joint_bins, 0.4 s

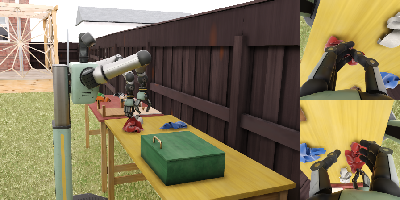R joints 116 24 -112 115 -70 16 -2, 464 -87 185, 1 0 -100, -100 -1 -1, 49, tips 0 -34 145, 23 33 146, 0 33 147, -23 33 147. L joints 109 27 -120 122 -63 5 33, 420 120 99, -2 0 -100, 85 53 -2, 0, tips 0 9 146, 23 2 145, 0 -7 148, -23 -1 145. Torso joints 751. Base. Camera -171 -2020 634, 33 93 -18, 94 -33 1

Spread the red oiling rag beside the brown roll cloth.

128 128 128 128 128 128 128 101 128 128 128 128 128 128 128 128 128 128 128 128 138 127 136 130 120 140 128 0 128 128 128 128 128 128 128 128 128 128 128 128 128 128 128 128
